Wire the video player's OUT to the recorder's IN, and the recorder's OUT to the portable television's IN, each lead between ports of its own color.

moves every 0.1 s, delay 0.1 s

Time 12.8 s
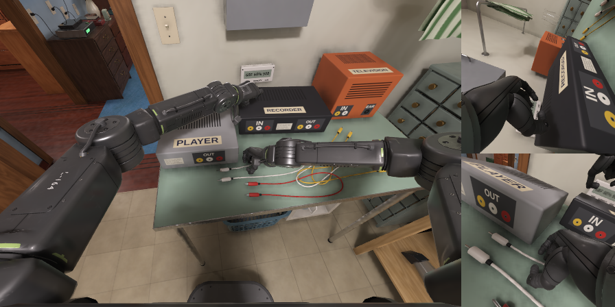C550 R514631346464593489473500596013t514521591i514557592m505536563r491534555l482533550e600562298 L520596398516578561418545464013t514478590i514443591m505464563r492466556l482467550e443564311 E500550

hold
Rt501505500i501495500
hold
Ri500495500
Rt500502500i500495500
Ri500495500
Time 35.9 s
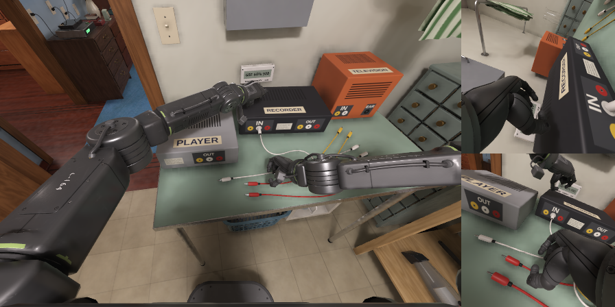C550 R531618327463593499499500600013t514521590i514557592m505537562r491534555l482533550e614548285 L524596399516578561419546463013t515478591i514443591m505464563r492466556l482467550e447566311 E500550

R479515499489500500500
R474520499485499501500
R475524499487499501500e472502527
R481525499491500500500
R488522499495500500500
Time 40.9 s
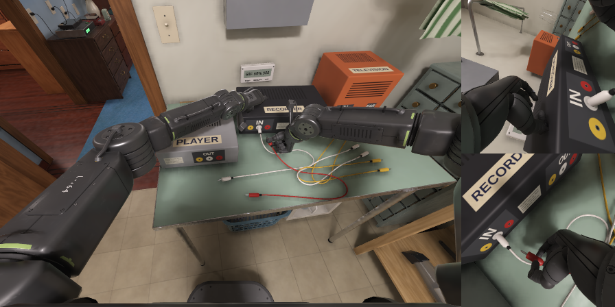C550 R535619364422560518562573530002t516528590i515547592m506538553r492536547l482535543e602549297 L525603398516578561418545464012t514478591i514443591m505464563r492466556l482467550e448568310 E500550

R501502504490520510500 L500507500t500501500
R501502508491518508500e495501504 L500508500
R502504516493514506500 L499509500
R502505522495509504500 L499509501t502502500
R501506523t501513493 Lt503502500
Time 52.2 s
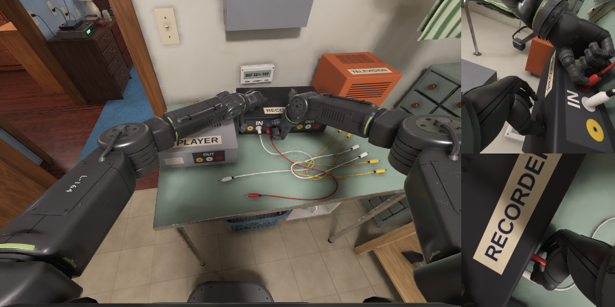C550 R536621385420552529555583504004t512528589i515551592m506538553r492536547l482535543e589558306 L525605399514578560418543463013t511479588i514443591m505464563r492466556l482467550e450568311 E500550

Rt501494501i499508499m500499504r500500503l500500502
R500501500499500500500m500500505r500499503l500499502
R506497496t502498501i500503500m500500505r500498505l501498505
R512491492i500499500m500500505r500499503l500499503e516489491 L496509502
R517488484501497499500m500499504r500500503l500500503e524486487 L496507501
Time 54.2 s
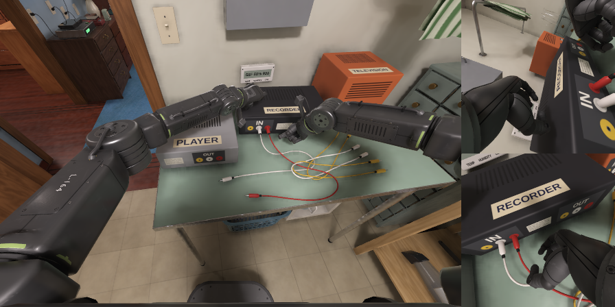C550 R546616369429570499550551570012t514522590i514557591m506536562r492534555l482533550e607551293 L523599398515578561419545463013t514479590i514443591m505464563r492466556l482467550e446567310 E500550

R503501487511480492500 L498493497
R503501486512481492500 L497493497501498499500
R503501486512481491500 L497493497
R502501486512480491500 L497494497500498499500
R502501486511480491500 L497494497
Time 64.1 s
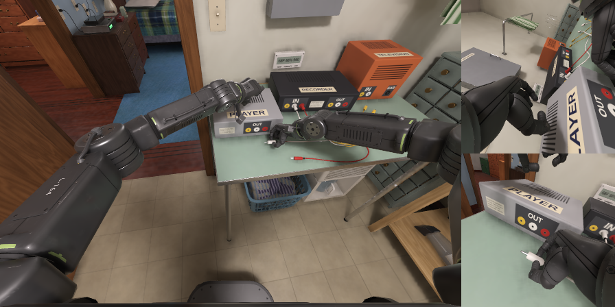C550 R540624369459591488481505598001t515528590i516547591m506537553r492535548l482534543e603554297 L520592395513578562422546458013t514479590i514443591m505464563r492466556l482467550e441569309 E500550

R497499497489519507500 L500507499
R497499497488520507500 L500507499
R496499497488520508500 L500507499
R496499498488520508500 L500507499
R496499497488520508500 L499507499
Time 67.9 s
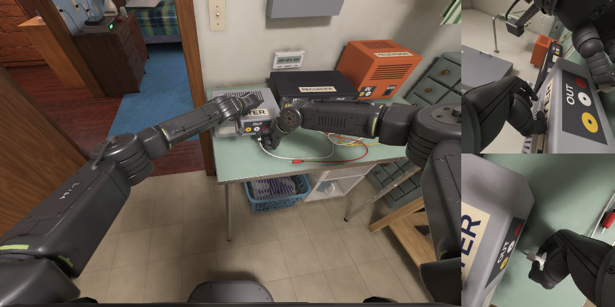C550 R526621372419552528555584503001t515528590i516547591m506537553r491536547l482535543e592552305 L521605396510579561420543458012t513477590i514443591m505464563r492466556l482467550e444574309 E500550

Lt508504501
hold
Lt509504501
R500501501
R500501504500497500500t503517491i503484489 L499511502
R500500507500494500500 L499512502t509505501
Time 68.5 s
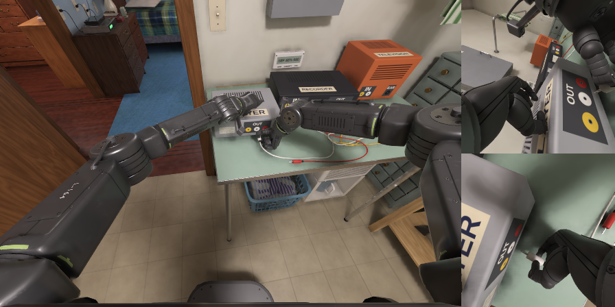C550 R526622373419552528555584503001t515528590i516548591m506537553r491536547l482535543e592552305 L521605396510579561420543458012t513478590i514443591m505464563r492466556l482467550e444574309 E500550

R500501510500494500500 L500513502501500498500
R499501512 Lt510505501
R499502514
R499502514 Lt511506501
R499501511
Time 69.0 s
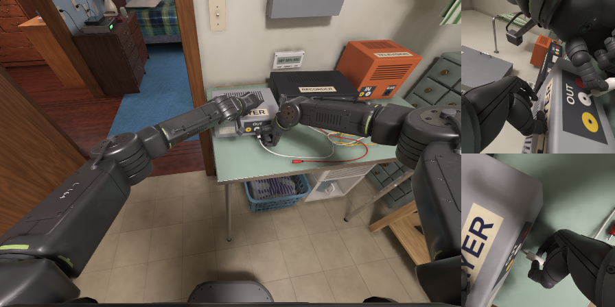C550 R526621376418552523554584506001t516529590i516548592m506537553r491536547l482535543e589554307 L521605397510578561420543458012t513477590i514443591m505464563r492466556l482467550e445574309 E500550

Lt511506502
hold
Lt512507502
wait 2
R500501505499499500500t504519488i504482486
R500501507499498500500i504481486
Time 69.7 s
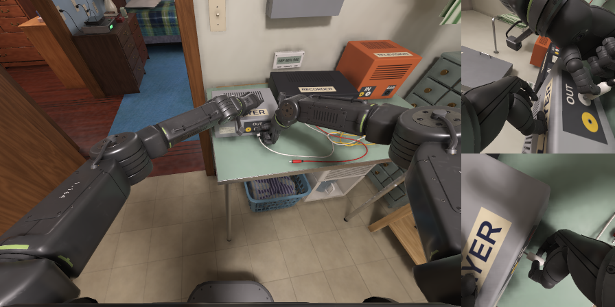C550 R526621378418552523554584506001t515529590i516548592m506537553r491536547l482535543e587555307 L521605397510578561420543458012t513478591i514443591m505464563r492466556l482467550e445574310 E500550

R500501509
R499502510 Lt512507500
R499501511
R499501512 Lt512508500
R498500513e489499505
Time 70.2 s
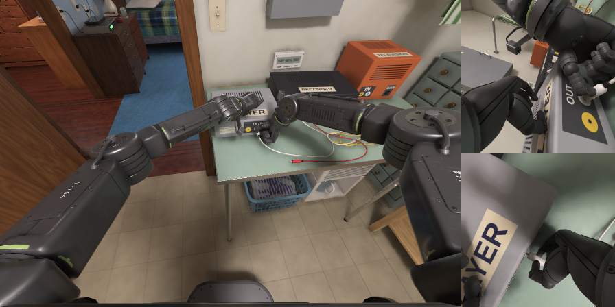C550 R526621380417552520554584506001t515529590i515548591m506537553r491536547l482535543e585556309 L521605397510578561420543458012t513477590i514443591m505464563r492466556l482467550e445574310 E500550

R498501513 Lt512508500
Rt503519488
hold
hold
Lt512509501
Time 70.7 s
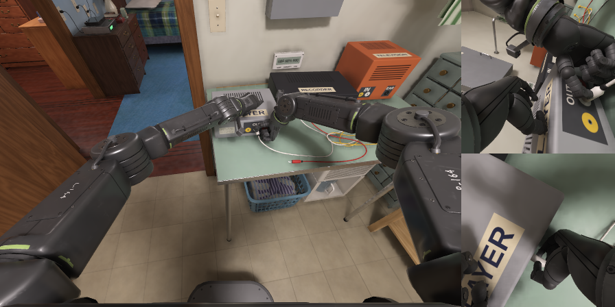C550 R525622383417552521554584506001t511529589i515548592m506537553r491536547l482535543e583557310 L521606397510578561420543459012t513478589i514443591m505464563r492466556l482467550e445574310 E500550

hold
Lt512510500
R499501505t503510495i502489494
R499501502t501500500i500499500 Lt512510501
R500501500t500499500i499501500
R500501499t501498500i498501499 Lt512509501
R499501498t500498500i499501499
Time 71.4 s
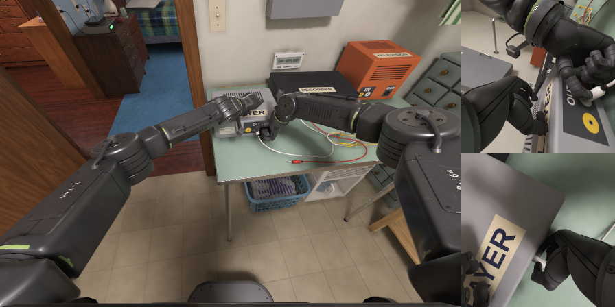C550 R525622382417552521554584506003t511528589i516550593m506537553r491536547l482535543e583556309 L521606397510578561420543459013t513479589i514443591m505464563r492466556l482467550e445574309 E500550

Rt500497500i500502499
Rt501493500i499508499m500499504r500500501l500498502
R500501500t502495501i499509499m500499506r500498505l501498503
R504498499t502498501i499505500m500499506r500499504l501498505 L498511502t511509501
R512493496t502500501m500500505 L498507502
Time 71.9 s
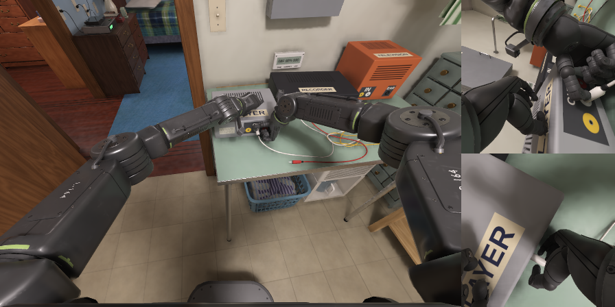C550 R525621382417552521554584506013t512521589i514557591m506536556r491535549l482534544e584556309 L521606397510579561420543458013t513479589i514443591m505464563r492466556l482467550e445574309 E500550

R521488491500499500500i500499500m500500504r500500502 L499502501t510509501
R531485485501498499500i500499500l500500502 L501495499
R532486483504494497500r500500502 L503490496
R525490485507489495500 L505488494500499497500t507506500
R517494489510484493500r500500502l500500501 L505488494499499496500t502503500
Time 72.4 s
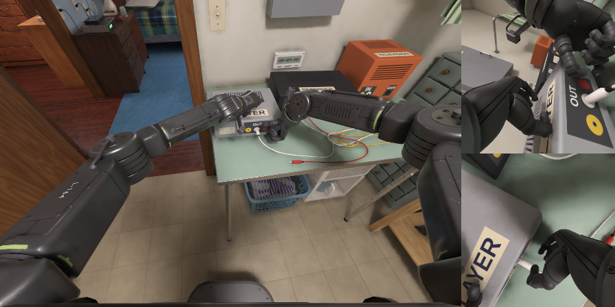C550 R534617377417553520555583509013t514521590i514558591m506536562r491534553l482533549e593552303 L521604396511579561420543458019t520485590i514443591m505464563r492466556l482467550e444573308 E500550

R512496492511482491500e512493493 L504491496497499494500t495495500
R512497492512481491500e510492493 L503495497496499493500t493492500
R512498491512481491500r500499501 L502497498495499493500t494492500
R514498489512481491500 L502498498495499493500t496495500
R516498488512481491500 L501498498494499493500
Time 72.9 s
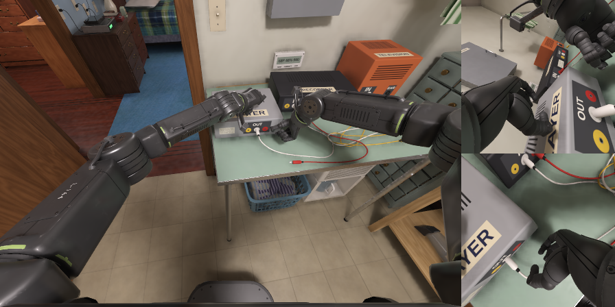C550 R541615373420560509558573535013t514521590i514558591m506536562r491534555l482533550e599549299 L523601394516580558424547455015t516481590i514443591m505464563r492466556l482467550e444574308 E500550

R517498487513481491500 L501498497494499493500
R518498487513481491500 L501498497495499493500
R518498486512481491500 L502498497495499493500
R518498486512481491500 L502498497495499493500
R518498485512481491500 L502498497494499493500
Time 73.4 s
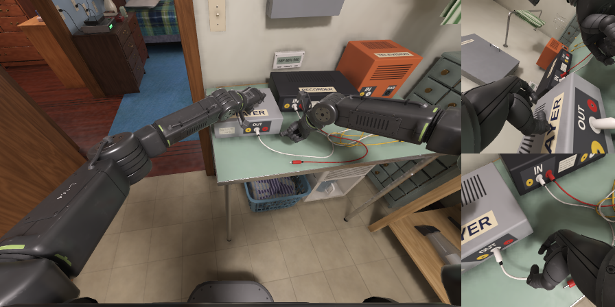C550 R548614369427568500554557562013t514521590i514558591m506536562r491533556l482533550e607548293 L524600394523582552430551450012t514478590i514443591m505464563r492466556l482467550e444574308 E500550

R518498485512481491500 L502498497494499494500
R519499485512481491500 L502499497494499494500
R519499485512481491500 L502499497495498493500
R518499485512481491500e516498479 L502499497495498493500
R518498485512481491500e515496479 L502499497495499493500
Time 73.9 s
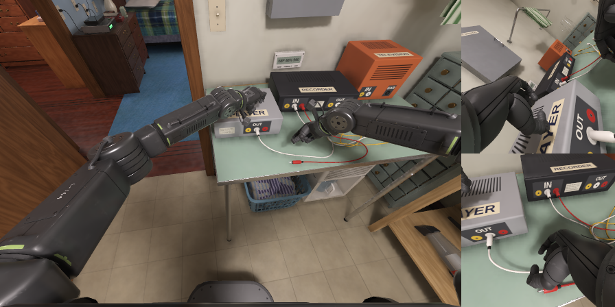C550 R556614363437578494540539583013t514521590i514558591m506536562r491533556l482533550e614548286 L525599393530584546436553445012t514478590i514443591m505464563r492466556l482467550e444574308 E500550

R516498486513481491500 L502499497494499493500
R515499487513482491500 L502498497494499493500
R513499489512482491500 L502498497494499493500
R511500490512481491500 L502499497495499494500
R509500491512481491500 L502499497495499494500
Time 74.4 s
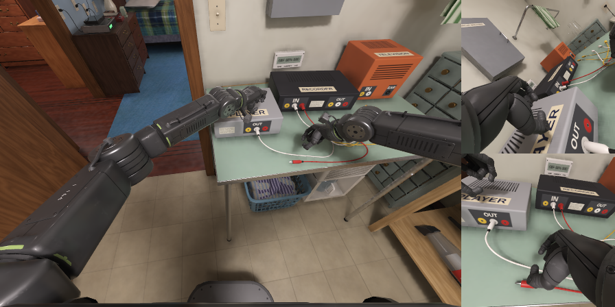C550 R563613358450586494520519596013t514521590i514558591m506536562r491533556l482533550e620547278 L527598392538584539442554439012t514478590i514443591m505464563r492466556l482467550e444574308 E500550

R508501491512481491500 L502500496495499493500
R511503490511484492500 L502499496495498493500
R516507486508487494500 L502499496495499494500
R518511485505492496500 L502500497496499495500
R514515488 L501500497497499496500
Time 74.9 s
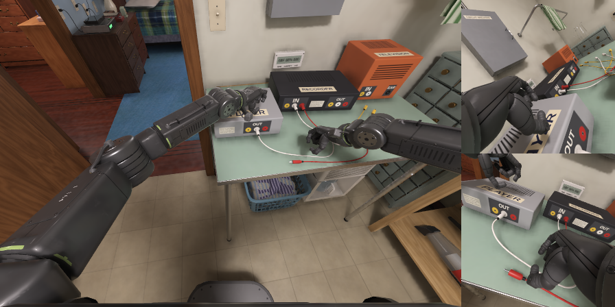C550 R569613354461592497497502600013t514521590i514558591m506536562r491533556l482533550e623549271 L528597391545583534448555434012t514478590i514443591m505464563r492466556l482467550e444576308 E500550

R509514492 L501501498
hold
hold
L499500499
hold
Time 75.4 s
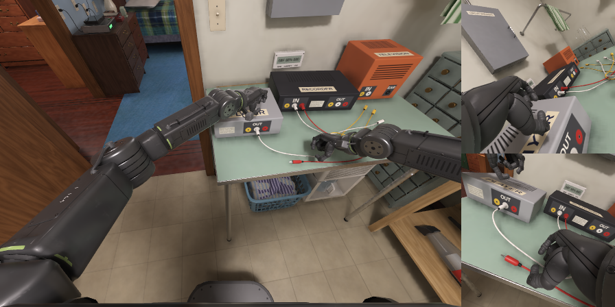C550 R573618351463593497493500600013t514521590i514558591m506536562r491533556l482533550e625550268 L529597390547582532451555433012t514478590i514443591m505464563r492466556l482467550e444576307 E500550

R499501499
hold
hold
R499500498
hold
R499500498
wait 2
R493504499
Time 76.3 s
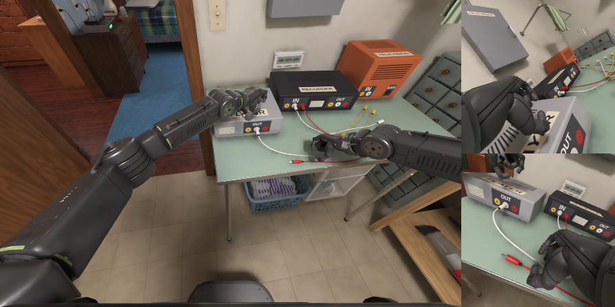C550 R573618351463593497493500600013t514521590i514558591m506536562r491533556l482533550e625550268 L529597390547582532451555433012t514478590i514443591m505464563r492466556l482467550e444576307 E500550

R487508498
R479515498500499500500
R474520498
R475524498
R479526498500499501500
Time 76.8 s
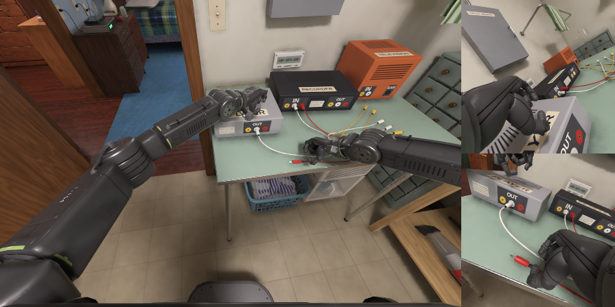C550 R566623351463593497492500600013t514521590i514558591m506536562r491533556l482533550e623552271 L529597390547582532451555433012t514478590i514443591m505464563r492466556l482467550e444576308 E500550

R486523498e493509512
R493518499e494505510
R497511499
hold
hold
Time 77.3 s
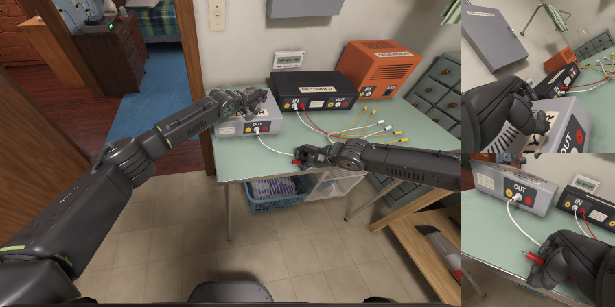C550 R562630350462592497492500600013t514521590i514558591m506536562r491533556l482533550e621555276 L529597390547582532451555433012t514478590i514443591m505464563r492466556l482467550e444576307 E500550

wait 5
R500500499
hold
hold
hold
Rt501505500i501495500
hold
Ri501495500
Ri500495500
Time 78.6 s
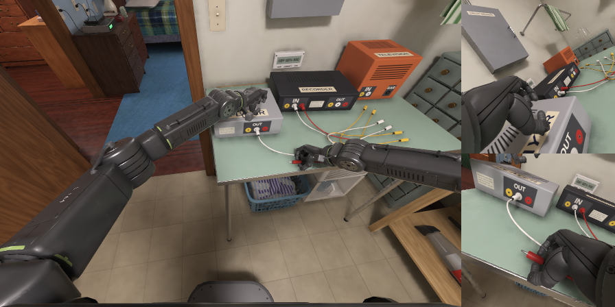C550 R562631350462592497492500600007t515525591i515553591m506536562r491533556l482533550e621555276 L529597390547582532451555433012t514478590i514443591m505464563r492466556l482467550e444576307 E500550

Rt500501500i500495500
Rt500501500i500495500
Rt500498500i500499500
R499500499t500505497i501495497m500500499r500500499l501500499
Rt501512494i502490493m500500498r500500497l501500498
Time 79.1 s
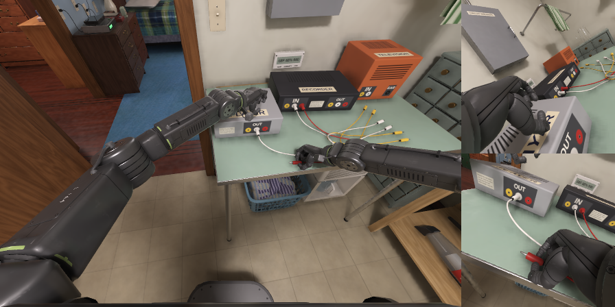C550 R562631350462592497492500600004t515525591i515549592m506536562r491533556l482533550e621555276 L529597390547582532451555433012t514478590i514443591m505464563r492466556l482467550e444576307 E500550

Rt502516491i503486491m500500497
Rt502514493i503487492m500500497l501500498
Rt502515492i503485491m500500497r500500498l501500498
Rm500500497r500500498
Rr500500498l500500498
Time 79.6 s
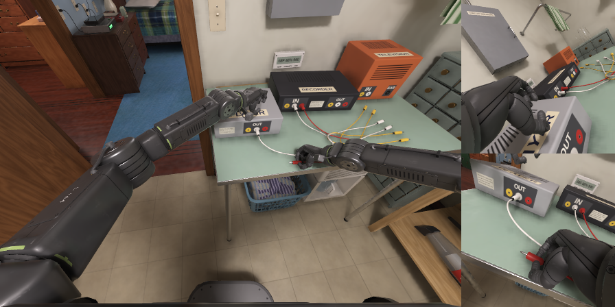C550 R562631350462592497492500600001t515528590i516548591m506536558r491533552l483533547e621555276 L529597390547582532451555433012t514478590i514443591m505464563r492466556l482467550e444576307 E500550

Rm500500497r500500498l500500498
hold
R499499500m500500498r500501498l500501498
R497491501
R495482502500501500500t502515492m500501499r500501498
R491477504498504501500
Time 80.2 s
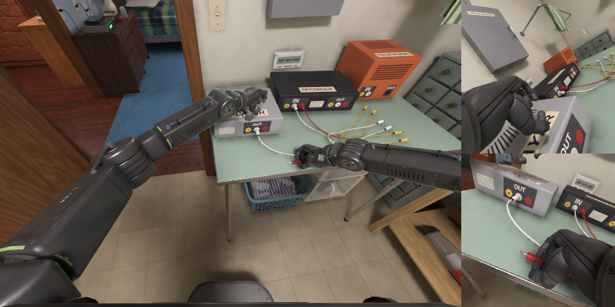C550 R562630351462592497492500600001t515528590i516548592m506536554r492534549l482533544e621555276 L529597390547582532451555433012t514478590i514443591m505464563r492466556l482467550e444576307 E500550

R489477505496507503500
R489483506493512505500
R491488505491515507500
R492491504489518508500
R493493504489518509500
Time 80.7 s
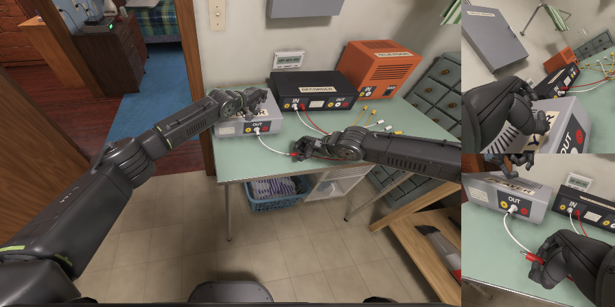C550 R558622353457590495503507600002t515528590i516548592m506537553r492534548l482534543e620553277 L529597390547582532451555433012t514478590i514443591m505464563r492466556l482467550e444576307 E500550

R492493504489519509500
R492494504489519509500
R491493505489519509500e493496511
R491494505489519509500
R491493505489519509500
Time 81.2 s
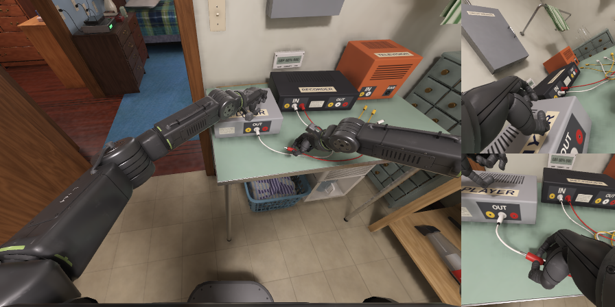C550 R555619355445583494527524593002t515528590i516548592m506537553r492534548l482534543e618552280 L529597390547582532451555433012t514478590i514443591m505464563r492466556l482467550e444576307 E500550

R490493505489518508500
R490494505490517508500
R490494504491515507500
R493496503493512506500
R495497502495509504500
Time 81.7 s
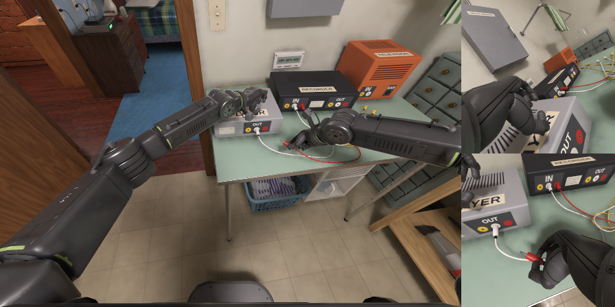C550 R550615357434575497545542579002t515528590i516548592m506537553r492534548l482534543e615551284 L529597390547582532451555433012t514478590i514443591m505464563r492466556l482467550e444576307 E500550

hold
hold
R499500499499501500500
hold
hold
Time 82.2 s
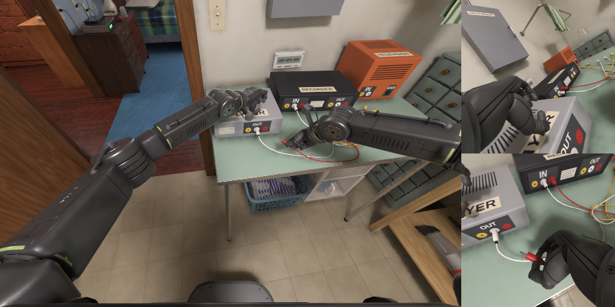C550 R549614358432573499549547573002t515528590i516548592m506537553r492534548l482534543e614551285 L529597390547582532451555433012t514478590i514443591m505464563r492466556l482467550e444576307 E500550

hold
B503500500
B512502500
B520504500
B520504500
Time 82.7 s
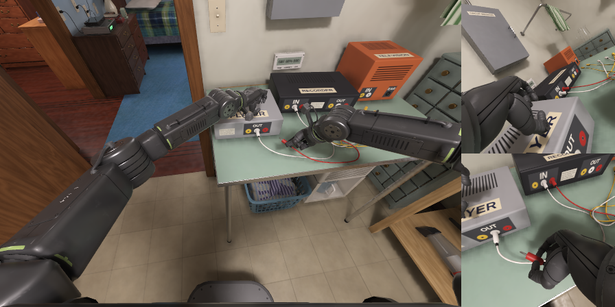C550 R549614359432573499550547573002t515528590i516548592m506537553r492534548l482534543e614551286 L529597391547582533451555433012t514478590i514443591m505464563r492466556l482467550e444577308 E500550

B512502500
hold
hold
L500499496500500500500
hold
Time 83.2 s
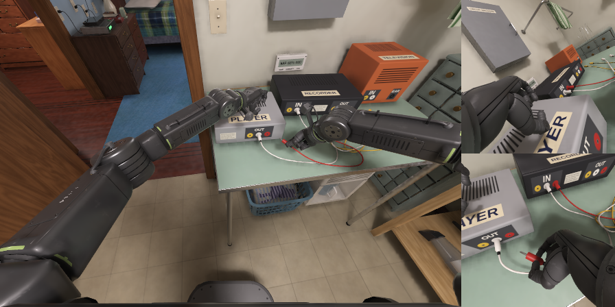C550 R549614358432573499550547573002t515528590i516548592m506537553r492534548l482534543e614551286 L529597390547582533451555433012t514478590i514443591m505464563r492466556l482467550e444577308 E500550

hold
hold
hold
R498501499499503501500 L500501499
R496502500497506503500 L500503500
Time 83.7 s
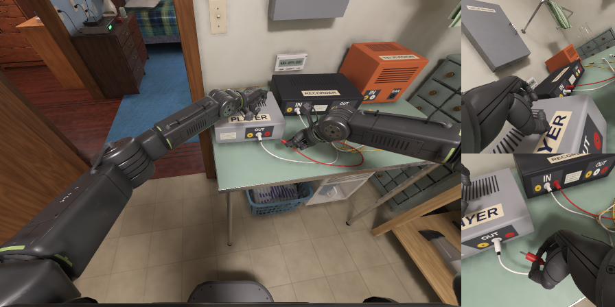C550 R549614358432573499550547573002t515528590i516548592m506537553r492534548l482534543e614551285 L529597390547582532451555432012t514478590i514443591m505464563r492466556l482467550e444576308 E500550

R494504499494510505500 L500503500500501501500
R493504499492513506500 L500503499
R491505499490516508500 L500505499
R491505499490518508500 L500507499500501501500
R490505500489518509500 L500509499
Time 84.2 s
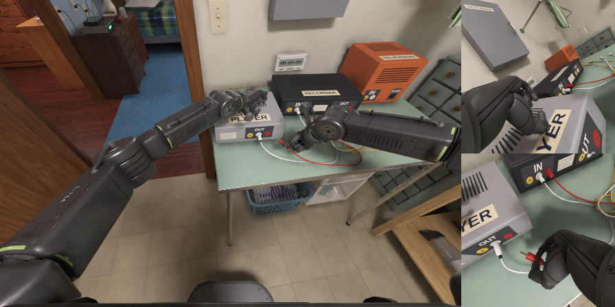C550 R547616358426568504556558559002t515528590i516548592m506537553r492534548l482534543e613552287 L529599391547583532450554433012t514478590i514443591m505464563r492466556l482467550e445576308 E500550

R491505500489519509500 L500509499
R491505500489519509500 L500509499
R491505500489519509500 L500509499
R492505500489518509500 L500509499
R492505500489518509500t503515492i503485489m500501499r500501499l500501500e495501505 L500509499
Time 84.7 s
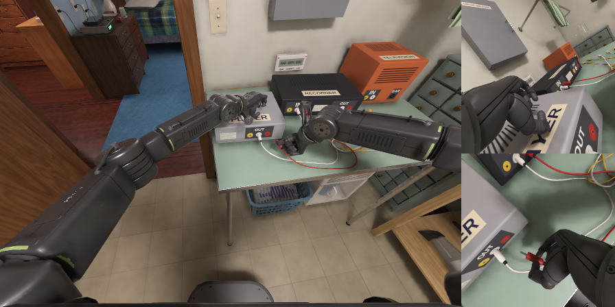C550 R543617359421559514560573533002t515528590i516548592m506537553r492534548l482534543e611554289 L529602391546583531449554433012t514478590i514443591m505464563r492466556l482467550e446577307 E500550

R493505500489518509500e495501505 L500509500
R492505502490518508500e493501507 L500509500
R489508506491515507500 L500509499
R486510511493511505500 L501510499t500501501
R487511516496507503500 L501511500
